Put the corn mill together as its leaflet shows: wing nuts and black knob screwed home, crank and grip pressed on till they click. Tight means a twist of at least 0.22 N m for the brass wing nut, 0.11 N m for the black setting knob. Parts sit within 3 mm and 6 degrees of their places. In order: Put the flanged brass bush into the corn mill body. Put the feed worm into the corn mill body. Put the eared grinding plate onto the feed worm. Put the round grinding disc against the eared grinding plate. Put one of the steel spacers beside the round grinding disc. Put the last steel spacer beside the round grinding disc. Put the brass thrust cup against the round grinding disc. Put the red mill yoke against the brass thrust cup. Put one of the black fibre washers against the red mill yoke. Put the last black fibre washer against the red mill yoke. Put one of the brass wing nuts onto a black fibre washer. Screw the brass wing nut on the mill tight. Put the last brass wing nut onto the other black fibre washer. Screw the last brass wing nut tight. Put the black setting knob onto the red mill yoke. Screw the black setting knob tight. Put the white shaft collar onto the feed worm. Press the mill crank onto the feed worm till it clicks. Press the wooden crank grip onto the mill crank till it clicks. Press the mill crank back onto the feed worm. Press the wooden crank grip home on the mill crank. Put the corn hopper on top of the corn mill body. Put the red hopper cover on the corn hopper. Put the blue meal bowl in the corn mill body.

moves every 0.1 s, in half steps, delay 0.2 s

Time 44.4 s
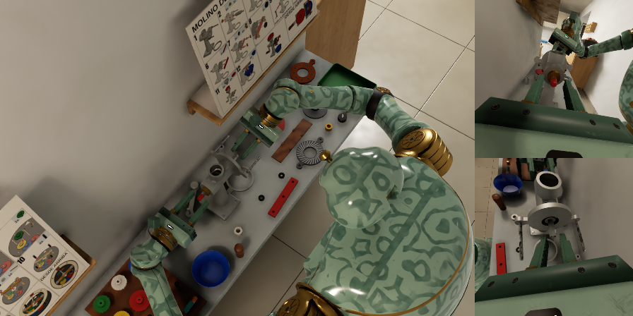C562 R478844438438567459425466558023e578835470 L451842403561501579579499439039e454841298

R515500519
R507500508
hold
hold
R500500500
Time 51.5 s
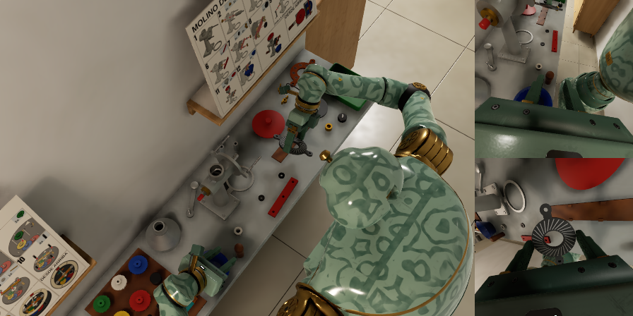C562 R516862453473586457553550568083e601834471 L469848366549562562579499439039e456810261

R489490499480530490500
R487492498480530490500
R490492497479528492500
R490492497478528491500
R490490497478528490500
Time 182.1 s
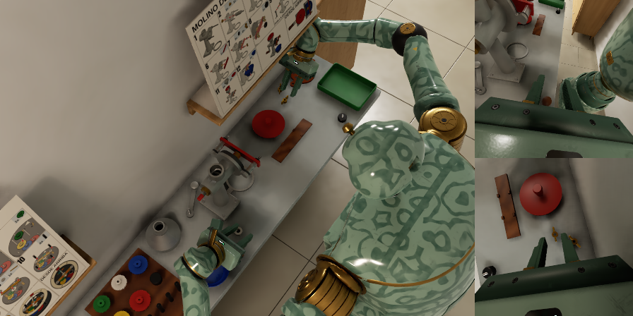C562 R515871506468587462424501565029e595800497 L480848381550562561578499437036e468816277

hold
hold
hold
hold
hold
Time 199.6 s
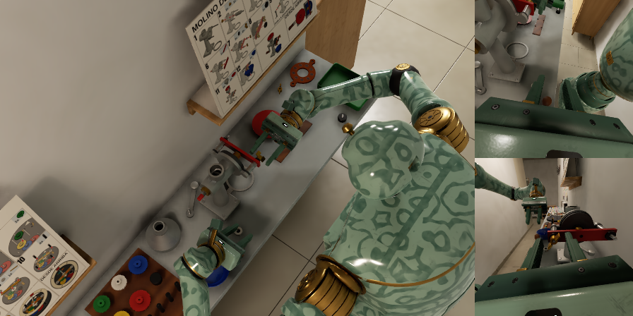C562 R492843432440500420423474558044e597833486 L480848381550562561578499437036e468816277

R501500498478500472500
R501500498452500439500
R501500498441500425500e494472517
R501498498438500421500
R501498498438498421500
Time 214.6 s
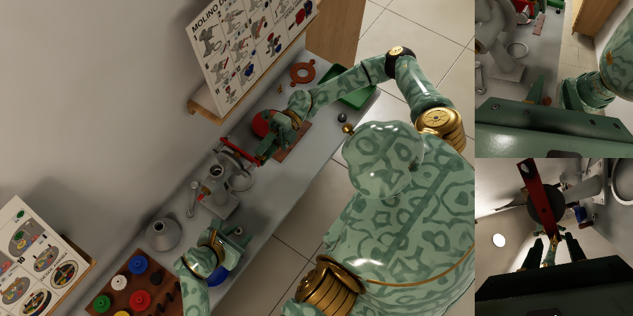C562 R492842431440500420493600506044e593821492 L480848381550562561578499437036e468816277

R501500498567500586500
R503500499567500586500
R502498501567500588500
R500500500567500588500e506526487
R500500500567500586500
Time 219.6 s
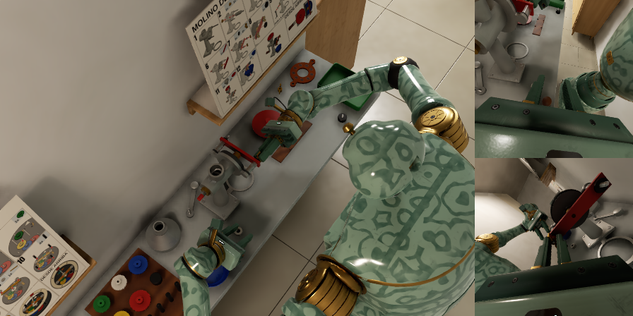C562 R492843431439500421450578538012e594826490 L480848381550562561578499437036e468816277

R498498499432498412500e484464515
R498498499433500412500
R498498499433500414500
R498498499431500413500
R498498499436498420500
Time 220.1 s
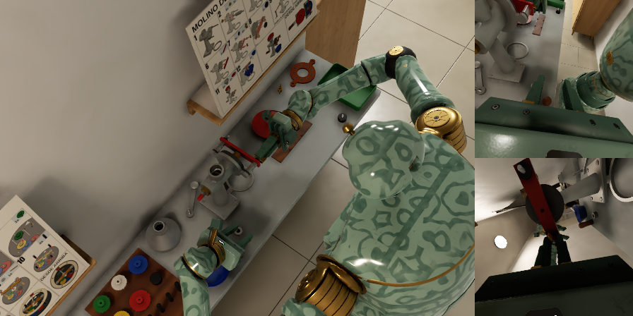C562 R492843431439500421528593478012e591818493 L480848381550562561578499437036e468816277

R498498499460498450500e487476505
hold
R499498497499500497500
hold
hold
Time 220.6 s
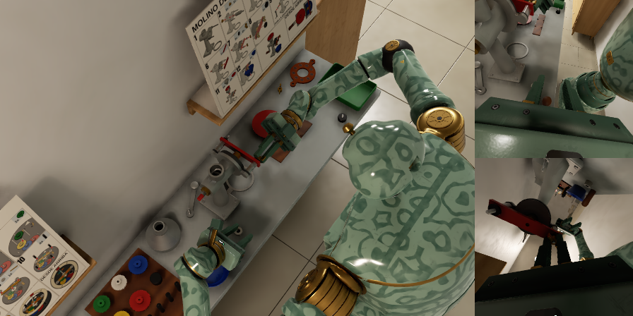C562 R492843432439500420561565454012e589813494 L480848381550562561578499437036e468816277

R498498499500500500532
R498498499505500504500
R499500497527500535500
R501500498554500568500
R502500501566502585500
R503500499570502589500
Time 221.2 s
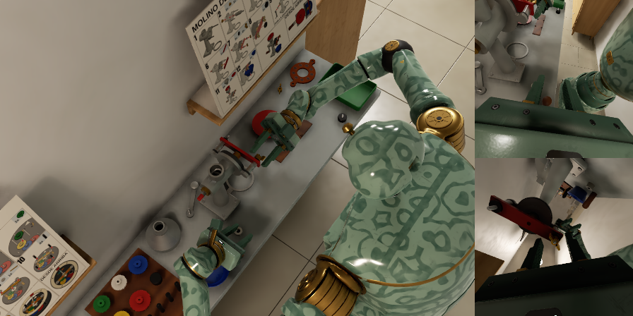C562 R491843431440500420548580463044e590816493 L480848381550562561578499437036e468816277

R503500499569500587500e512526493
R502498501567500586500
R500498500567500586500
R501500498568500588500
R501500498567500588500e508526488
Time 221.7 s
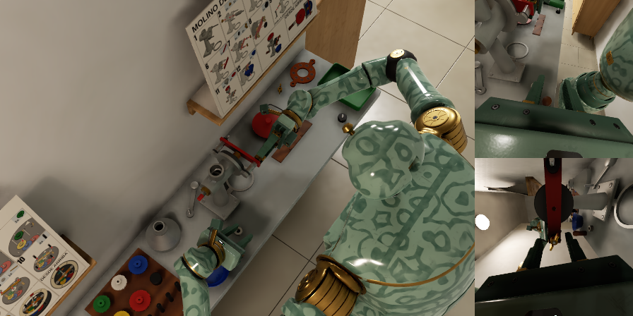C562 R492842431440500420469592523044e594824491 L480848381550562561578499437036e468816277

R502500501567502588500
R502500501569502587500
R500500500567500586500
R500500500567500586500
R500500500563500581460
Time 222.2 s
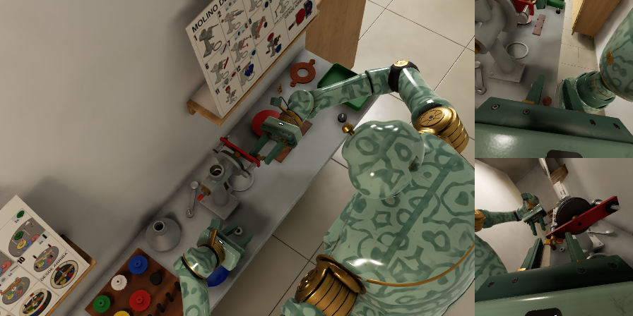C562 R492842431439500420421513560044e596832487 L480848381550562561578499437036e468816277

R503498499541500553460
R501498498511500514464
R500500500476500471500e497484510
R501500498451500436500
R501498498442500423500
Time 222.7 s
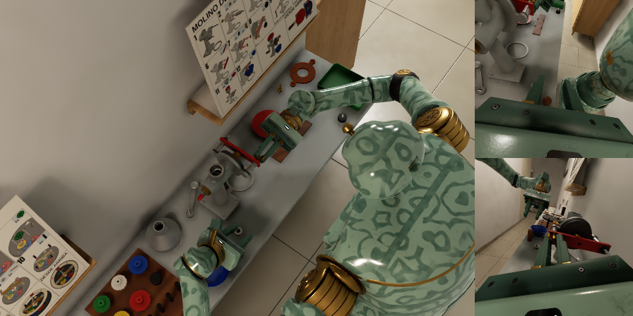C562 R492842431439500420427459555012e596835485 L480848381550562561578499437036e468816277

R501498498438500421500
R501498498438498421500
R498498499442498428500
R498498499464500454500
hold
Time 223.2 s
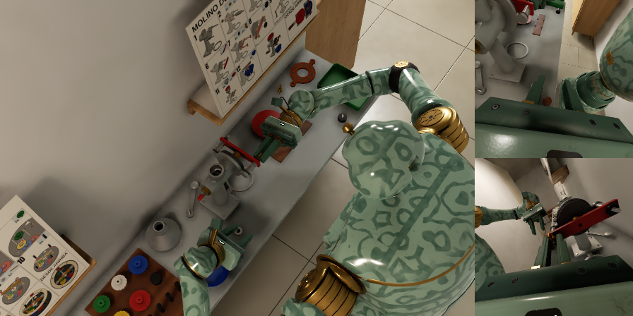C562 R492843431440500420429546553012e595829489 L480848382550562561578499437036e468816277

hold
hold
R498498499473500465500e494482508
R498498499445500429500
R498498499433500417500
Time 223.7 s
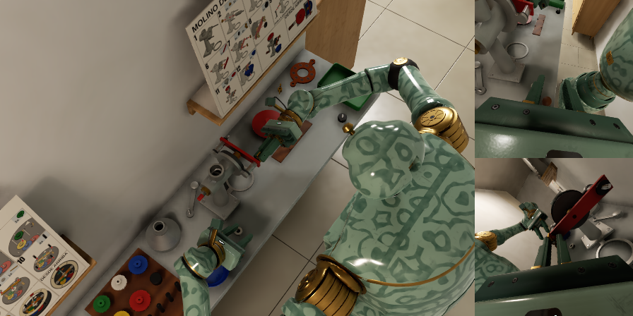C562 R492843431440500420437561548012e595828489 L480848381550562561578499437036e468816277

R498498499438500421500
R498498499460500450500
R498498499486500482500
hold
hold
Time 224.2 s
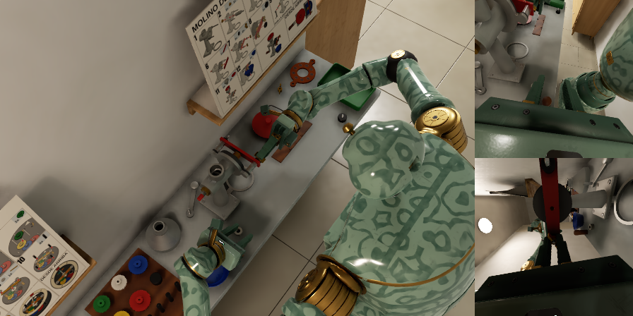C562 R492843431439500421492599506012e593822492 L480848381550562561578499437036e468816277

R498498499473498465500e490482506
R498498499445498429500
R499498497435500418500
R499498497438500421500
R498498499460500450500
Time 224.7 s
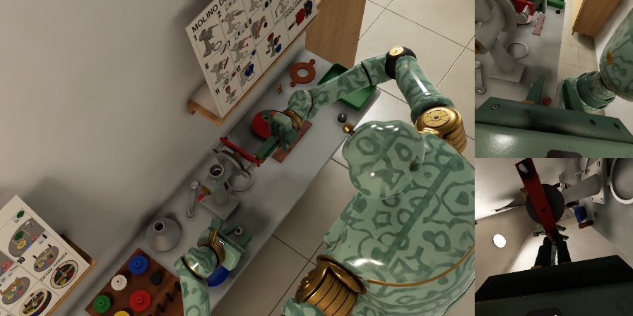C562 R492843431440500420526595480012e591818493 L480848381550562561578499437036e468816277

R498498499485500481500
hold
hold
R499498497500500500532
R499498497505500504500
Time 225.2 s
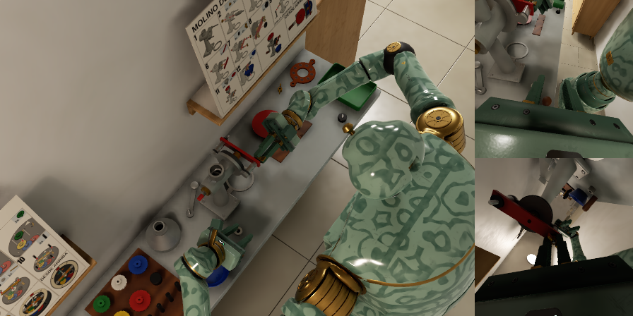C562 R492843431439500421553575459012e590816494 L480848381550562561578499437036e468816277

R499498497527500535500e499506497
R500500500554500568500
R502500501565500582500
R502500501567500583500
R500500500566500585500
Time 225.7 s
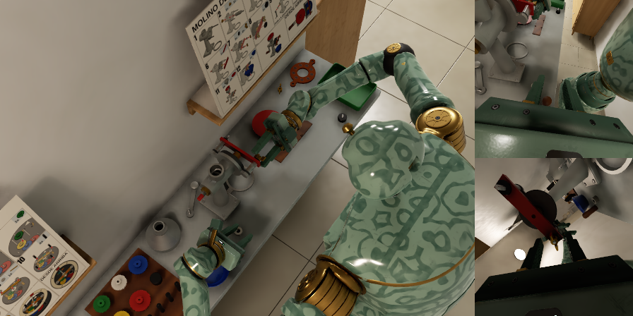C562 R491842431440500420524595482044e591819493 L480848381550562561578499437036e468816277

R500500500566502585500
R503500499566502585500e511526490
R503498499566500585500
R500498500566500585500
R500500500567500583500
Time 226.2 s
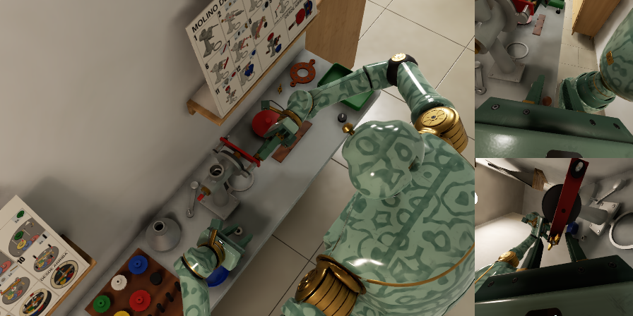C562 R492843431439500420455582534044e594825490 L480848381550562561578499437036e468816277

R502500501568502584500
R503500499567500586500
R501500498566500585500e504524487
R500500500560500578460
R500500500540500550460
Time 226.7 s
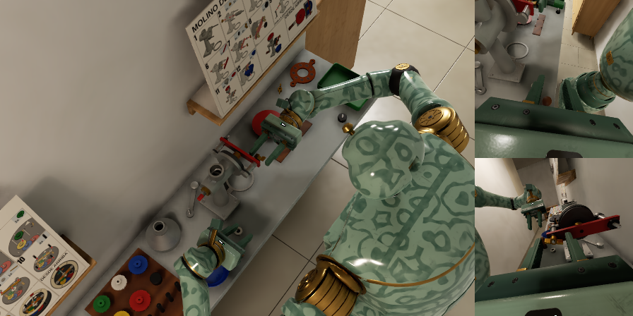C562 R492842431440500420421486560044e596834486 L480848381550562561578499437036e468816277

R500500500511500514467
R501498498475500468500
R501498498446500432500
R501498498433500417500
R501498498436500420500e493472514
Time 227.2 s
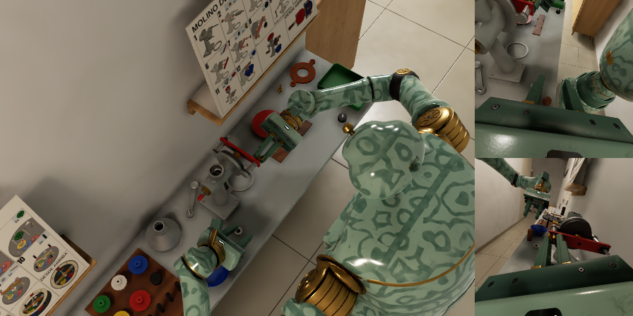C562 R492842431439500420427461556012e597835485 L480848381550562561578499437036e468816277

R500498500460500450500
hold
hold
hold
R500498500473500465500
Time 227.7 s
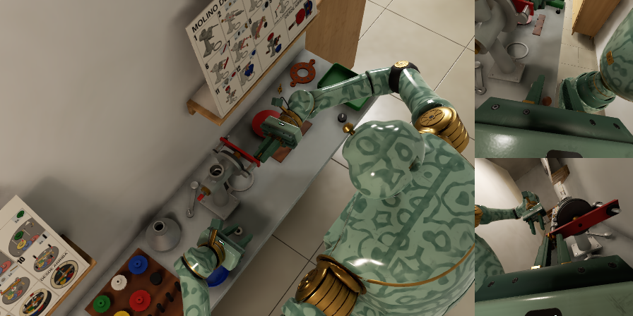C562 R492843431439500421424528558012e596830488 L480848381550562561578499437036e468816277

R498498499443498428500
R498498499433498417500
R498498499436500420500
R498498499460500450500
R498498499486500482500
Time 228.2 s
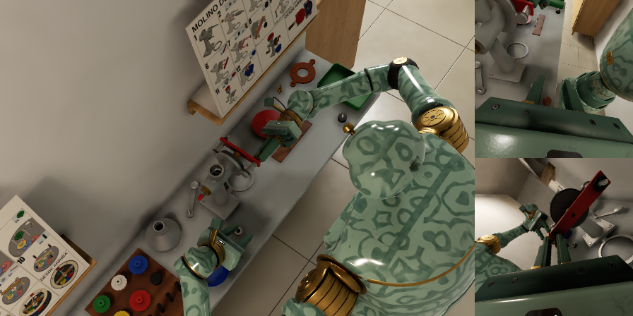C562 R492843431440500420451579537012e594826490 L481848381550562561578499437036e468816277

hold
hold
R498498499473500465500e491480509
R498498499443500428500
R498498499433500414500
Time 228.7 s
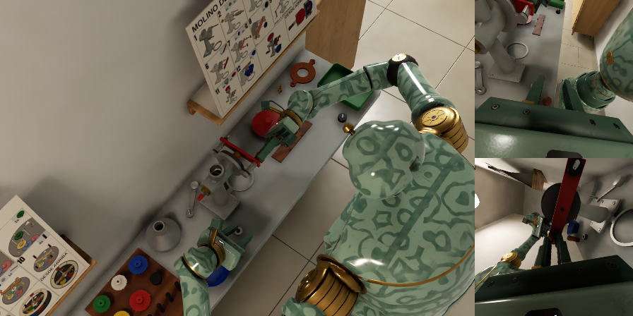C562 R492843431440500420464589527012e594825490 L480848381550562561578499437036e468816277

R498498499437498419500
R498498499462498450500
R498498499485500480500
hold
hold
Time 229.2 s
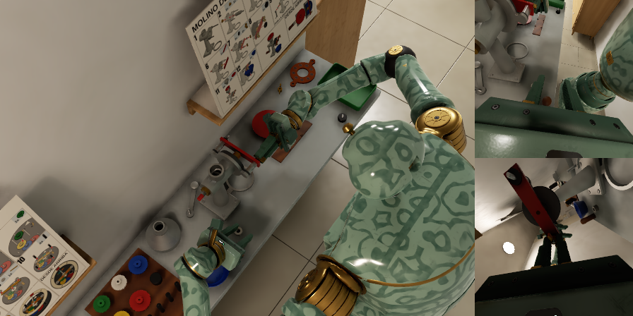C562 R492843431440500420526595480012e591818493 L480848381550562561578499437036e468816277

R498498499482500478500
R498498499464500456500
R498498499458500449500
R498498499460500450500e487476505
R498498499474500467500
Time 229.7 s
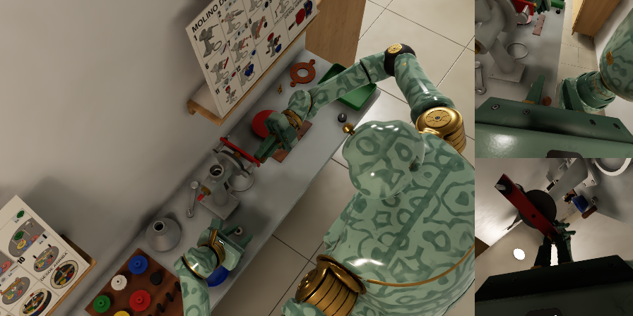C562 R492843431440500420542585468012e591817493 L480848381550562561578499437036e468816277

R498498499489500486500
hold
hold
R498498499505500507500
R498498499511500514532
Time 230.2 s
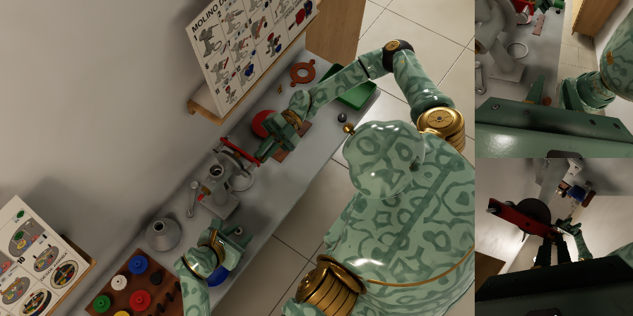C562 R492843431439500420560566455012e589814494 L480848381550562561578499437036e468816277

R499498497509500513500
hold
R501500498
R504500502
R510500511
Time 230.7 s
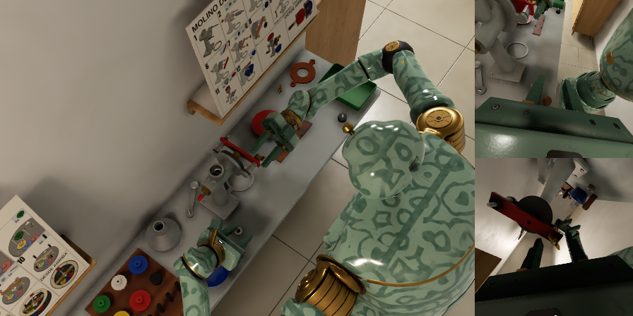C562 R491842431440500420555573458044e589815494 L480848381550562561578499437036e468816277

R518498522
R523498526
R522500524
R513500515
hold
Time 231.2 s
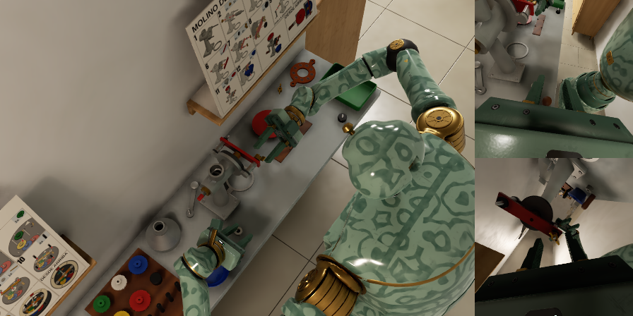C562 R495842436439500420555573458044e594813495 L480848381550562561578499437036e468816277

hold
hold
Re505508498
Re512528493
Re519542489
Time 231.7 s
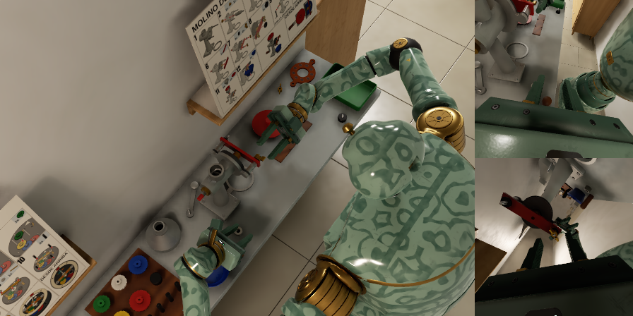C562 R496842437440500420555573458044e595814495 L480848381550562561578499437036e468816277

Re520546485
R502500501e519548483
Re517548479
Re516550477
Re513550473
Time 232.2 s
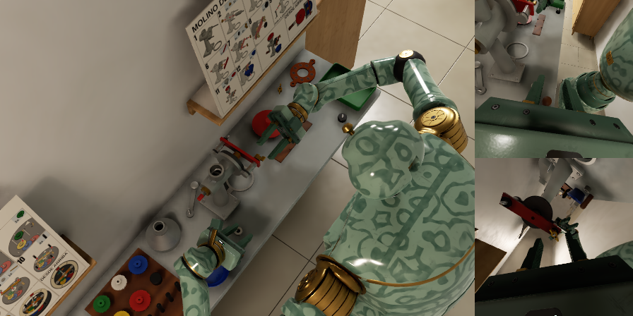C562 R496842437440500420555573458044e599826491 L480848381550562561578499437036e468816277

R502500501501500498500e511550472
Re509552467
R501500498e505552462
R501500498e502552459
R500502500e500540469
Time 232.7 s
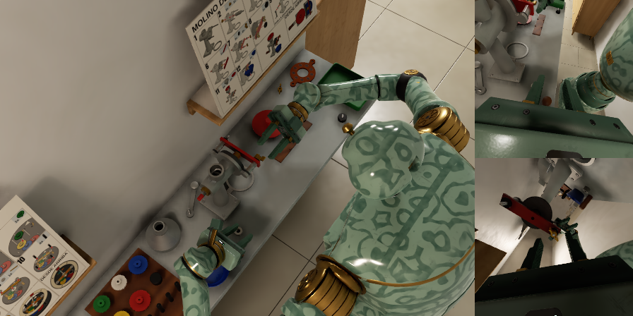C562 R496842437440500420555572459044e602839482 L480848381550562561578499437036e468816277

Re501518485
hold
hold
hold
R510502507499504493500
R520508514500508482500
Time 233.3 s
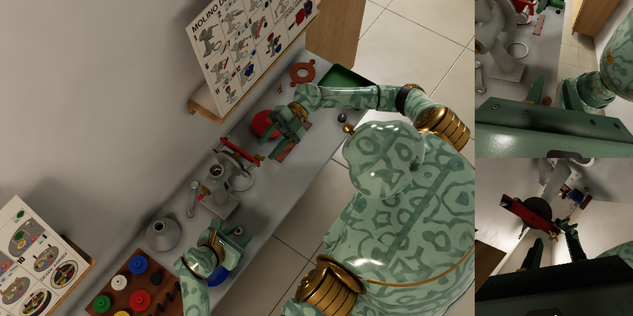C562 R496842437440500420555572458044e602844478 L480848381550562561578499437036e468816277

R530512521500510473500
R535514528500512469500
R538516532500512467500
R539518530501512465500
R539516530499512464500
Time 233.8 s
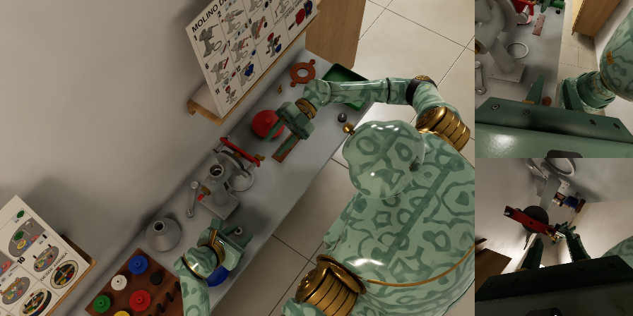C562 R502845442435511425564562454044e610839482 L480848381550562561578499437036e468816277

R541518531499514464500
R541518531499514464500
R541516531499512464500
R537516533501514465500
R535516534500514467500
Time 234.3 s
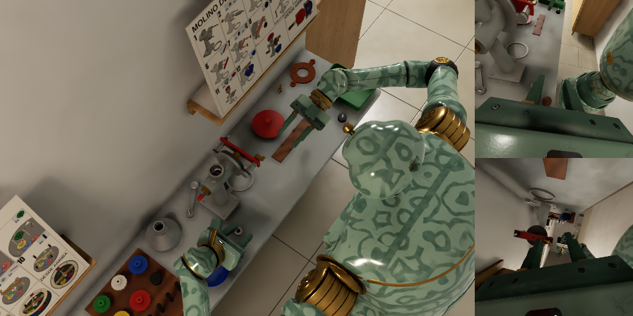C562 R512850451433533433574538445044e621826487 L480848381550562561578499437036e468816277

R526516537500516467500
R518516542500518467500
R510514545501522470500
R503514548501524470500
R496512549501524470500
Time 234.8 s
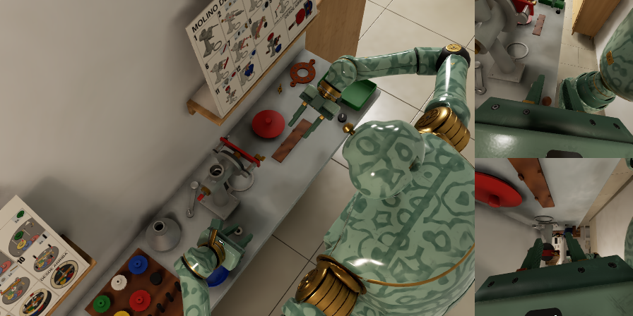C562 R520855461438554443574515434044e626816490 L480848381550562561578499437036e468816277

R491512551502524472500
R490512553502524472500
R490512553502526472497
R490510553503528475500
R492510554505528476500
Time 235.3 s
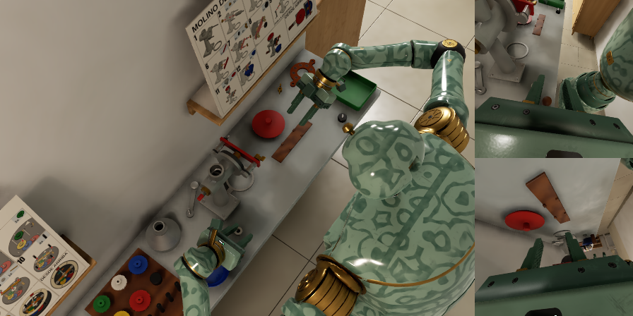C562 R519859474444571457559498419044e622813492 L480848381550562561578499437036e468816277

R490510553507528477500
R490510553506530478500
R490510553505532480500
R492510554508532479500
R492510554510532480500
